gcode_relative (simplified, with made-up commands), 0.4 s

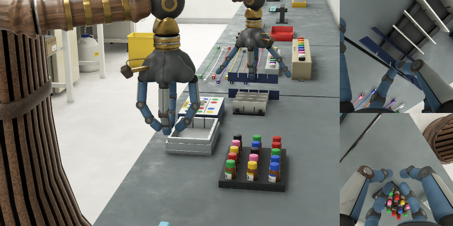R 487 -468 194, 0 0 -100, 0 100 0, 29, tips 0 -24 179, 24 0 179, 0 24 178, -24 0 178. L 679 400 97, 1 0 -100, -16 -99 0, 0, tips 0 8 178, 133 0 168, 0 -8 177, -132 0 169. Camera 676 -1697 625, -14 94 -31, 99 14 -2

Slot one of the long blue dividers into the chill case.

T1 G91 G1 X0.1 Y-0.7 Z-0.4 A0.0 B0.0 C0.0 S28.6
T2 G91 G1 X-33.8 Y-84.2 Z8.3 A0.6 B0.3 C-15.0 S0.0
T2 M100 (index) -10.3 0.0 6.2
